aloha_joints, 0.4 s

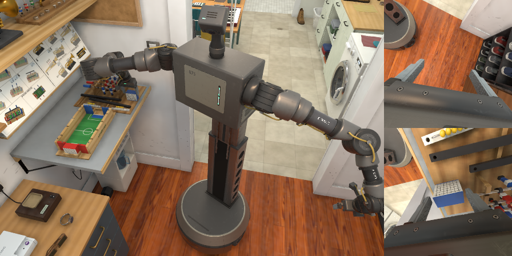R joints 80 46 117 112 61 -14 -90, 44 -658 1023, -20 -10 -98, 43 -90 0, 82. L joints -56 66 14 60 -69 -1 -99, -67 710 902, -41 -17 -90, -54 84 9, 110. Torso joints 940. Base. Camera 893 562 2074, -55 -46 -70, -63 78 -2
[-0.981, 1.148, 0.248, 1.041, -1.208, -0.013, -1.736, 1.00, 1.399, 0.795, 2.042, 1.961, 1.064, -0.249, -1.572, 0.75, 0.940, 0.000, 0.000, 0.000]

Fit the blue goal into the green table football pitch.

[-0.983, 1.148, 0.251, 1.043, -1.208, -0.014, -1.735, 1.00, 1.371, 0.803, 2.085, 1.937, 1.043, -0.264, -1.554, 0.75, 0.940, 0.000, 0.000, 0.000]
